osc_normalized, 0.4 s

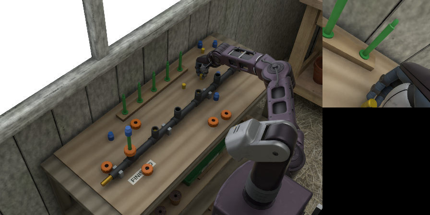R 572 -513 916, 0 -1 -100, 94 -33 0, 8, tips 13 28 104, 20 49 105, 5 48 105, -8 33 51, -17 33 46. Base. Camera -64 437 1960, 45 -50 -74, -74 -67 1

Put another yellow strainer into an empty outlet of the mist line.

[-0.120, 0.009, 0.349, 0.000, 0.000, 0.000, 1.00, -0.005, 0.018, -0.003, -0.001, -0.006, 0.001, 0.001, -0.004, 0.000, 0.000, 0.002, -0.007, -0.005, 0.000, -0.006, 0.000, 0.000, 0.000]
